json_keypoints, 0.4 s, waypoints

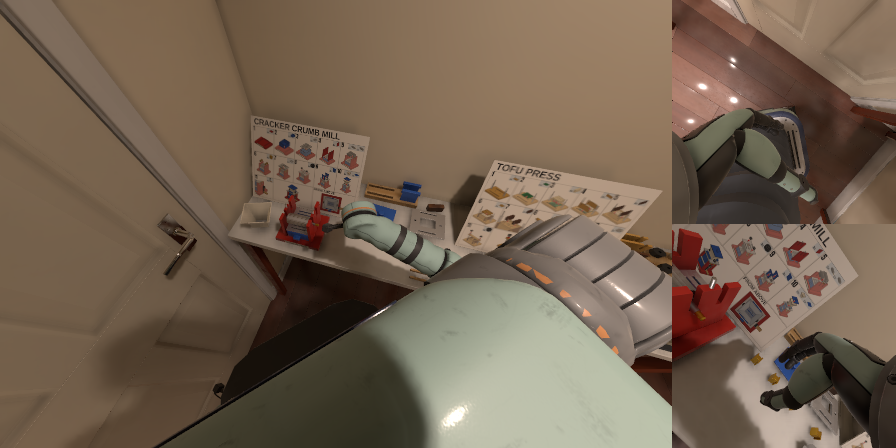R 344 -256 979, -1 -1 -100, 77 -63 0, 46, tips 13 10 105, 18 69 106, 3 68 106. L 159 209 617, 53 -68 -50, 27 -43 86, 81, tips 13 10 103, 18 -89 104, 3 -90 105. Base. Head -29 57. Camera 51 -26 1562, 48 -26 -84, -48 -88 0
{"right": {"points": [345.9, -255.2, 1099.2, 319.0, -235.5, 979.3, 369.9, -277.1, 979.1], "thumb": [12.7, 10.2, 104.6], "index": [17.8, 68.7, 105.5], "middle": [3.4, 68.3, 105.7]}, "left": {"points": [95.3, 290.7, 677.4, 172.7, 187.6, 660.5, 145.9, 230.6, 573.6], "thumb": [12.7, 10.4, 103.3], "index": [17.8, -89.1, 104.2], "middle": [3.4, -89.6, 105.2]}, "base": [0.0, 0.0, 0.000], "head": [-0.498, 0.999]}

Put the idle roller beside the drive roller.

{"right": {"points": [346.9, -264.3, 1096.4, 319.8, -243.7, 976.7, 370.8, -285.4, 976.1], "thumb": [12.8, 9.9, 104.6], "index": [17.8, 68.9, 105.5], "middle": [3.4, 68.1, 105.7]}, "left": {"points": [96.0, 285.0, 679.1, 173.5, 182.0, 661.4, 146.5, 225.7, 574.9], "thumb": [12.7, 10.3, 103.3]}}
